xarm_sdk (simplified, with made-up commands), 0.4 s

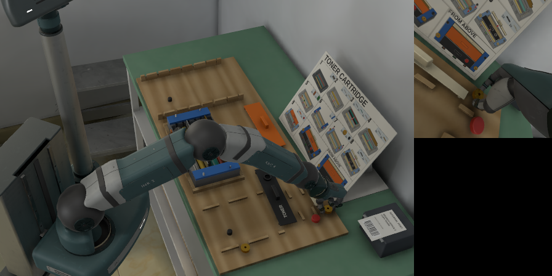R 588 470 29, 0 -1 -100, 75 66 0, 11, tips 15 28 124, 16 65 125, 7 44 65. Base. Camera 675 -641 1386, -29 65 -71, 92 40 0
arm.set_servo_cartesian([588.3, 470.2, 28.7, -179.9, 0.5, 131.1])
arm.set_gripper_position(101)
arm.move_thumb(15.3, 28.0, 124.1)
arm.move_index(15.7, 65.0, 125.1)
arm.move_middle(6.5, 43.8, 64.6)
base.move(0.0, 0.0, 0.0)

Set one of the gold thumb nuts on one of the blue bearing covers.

arm.set_servo_cartesian([575.7, 473.3, 58.5, -179.9, 0.4, 131.6])
arm.set_gripper_position(0)
arm.move_thumb(16.2, 34.7, 122.6)
arm.move_index(16.5, 59.2, 123.7)
arm.move_middle(6.5, 43.8, 64.4)
